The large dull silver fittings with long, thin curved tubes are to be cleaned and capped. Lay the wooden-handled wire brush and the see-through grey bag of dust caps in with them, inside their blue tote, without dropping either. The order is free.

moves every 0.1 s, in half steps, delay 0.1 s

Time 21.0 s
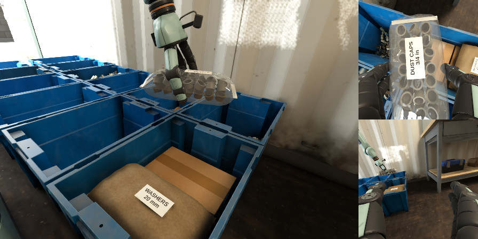C528 R458513178572511568566519427152t500408677i515590678m485590678e357432138 L504536368535594496480503402110t500567677i515432679m485437679e449387372

L494508589503460500500
L493508591503460500500
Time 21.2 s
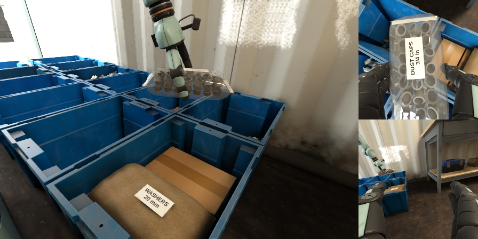C528 R458513178572511568566519427152t500408677i515590678m485590678e357432138 L504537378535594502494504400109t500566677i515432679m485438679e448388374

L493506591503462500500
L493506591502462501500
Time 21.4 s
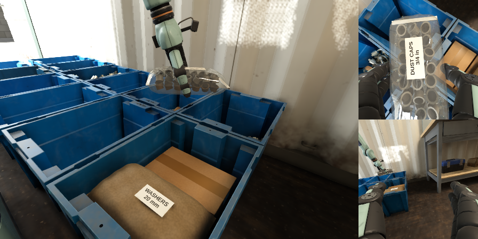C528 R458513178572511568566519427152t500408677i515590678m485590678e357432138 L503538387534594508509505401109t500566677i515432679m485438679e448389375

L494506589503460500500
L497506589503460500500
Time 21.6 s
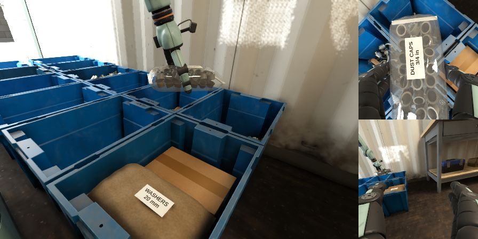C528 R458513178572511568566519427152t500408677i515590678m485590678e357432138 L502538397532594512523505403109t500566677i515432679m485438679e448390376

L496506590504460501500
L494508589504462501500
